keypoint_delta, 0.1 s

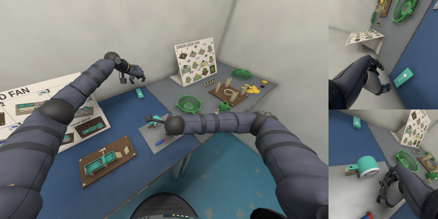R 25 503 345, -10 99 5, 22 -3 98, 14, tips 17 26 106, 17 68 107, 6 43 74, -10 40 66, -21 39 60. L -171 385 629, -17 89 42, -92 0 -39, 29, tips 15 -16 124, 15 -77 125, 6 -44 74, -10 -40 66, -22 -39 59. Base. Camera 504, 0 72 70, 100 0 0

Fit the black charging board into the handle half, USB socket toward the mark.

R498503500501501496504500505t500500499i499500500m500500500r500500500l500500500 L500500500496500498504500502t500500500i500501500m500500500r500500500l500500500 B500500500
